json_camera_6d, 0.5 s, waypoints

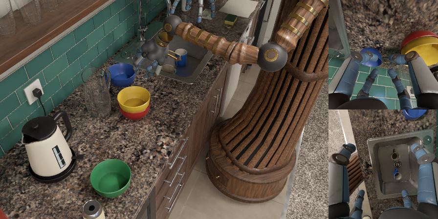R 146 -493 1565, -15 84 52, -20 -54 82, 195, tips 0 -110 179, 109 0 179, 0 109 179, -109 0 179. L -100 -192 1454, -48 55 68, 54 80 -27, 49, tips 0 34 178, 35 0 178, 0 -35 179, -35 0 179. Camera 1012, 1 -73 -69
{"right": {"position": [0.146, -0.493, 1.565], "rotation": [-0.970, -0.019, -0.243, -0.195, -0.540, 0.818], "gripper": 0.195, "thumb": [0.000, -0.110, 0.179], "index": [0.109, 0.000, 0.179], "middle": [0.000, 0.109, 0.179], "ring": [-0.109, 0.000, 0.179]}, "left": {"position": [-0.100, -0.192, 1.454], "rotation": [0.695, -0.240, 0.677, 0.537, 0.800, -0.268], "gripper": 0.049, "thumb": [0.000, 0.034, 0.178], "index": [0.035, 0.000, 0.178], "middle": [0.000, -0.035, 0.179], "ring": [-0.035, 0.000, 0.179]}}

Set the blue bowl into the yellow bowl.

{"right": {"position": [0.147, -0.493, 1.564], "rotation": [-0.970, -0.019, -0.244, -0.195, -0.541, 0.818], "gripper": 0.195, "thumb": [0.000, -0.110, 0.179], "index": [0.109, 0.000, 0.179], "middle": [0.000, 0.109, 0.179], "ring": [-0.109, 0.000, 0.179]}, "left": {"position": [-0.132, -0.234, 1.529], "rotation": [0.692, -0.098, 0.715, 0.421, 0.859, -0.291], "gripper": 0.049, "thumb": [0.000, 0.034, 0.178], "index": [0.035, 0.001, 0.178], "middle": [0.000, -0.035, 0.178], "ring": [-0.035, 0.000, 0.179]}}
